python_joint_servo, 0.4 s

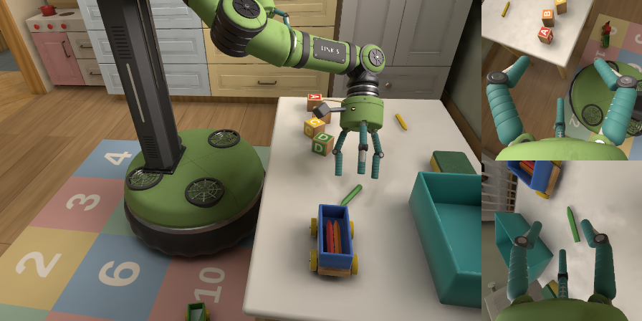R joints 49 30 -67 56 20 -94 -29, 525 -422 575, -3 -72 -70, -85 38 -36, 69. L joints 26 68 -74 141 25 -32 -138, 307 72 674, 34 -68 -64, -72 -63 28, 102. Torso joints 552. Camera 409 -967 1016, -17 77 -61, 98 17 -6
right.servo_j([0.852, 0.518, -1.161, 0.974, 0.345, -1.642, -0.500])
right.gripper.move(0.069)
left.servo_j([0.446, 1.192, -1.296, 2.469, 0.433, -0.555, -2.402])
left.gripper.move(0.102)
torso.move(0.552)

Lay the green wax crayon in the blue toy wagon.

right.servo_j([0.838, 0.500, -1.169, 0.928, 0.331, -1.603, -0.491])
right.gripper.move(0.029)
left.servo_j([0.446, 1.190, -1.297, 2.466, 0.433, -0.554, -2.403])
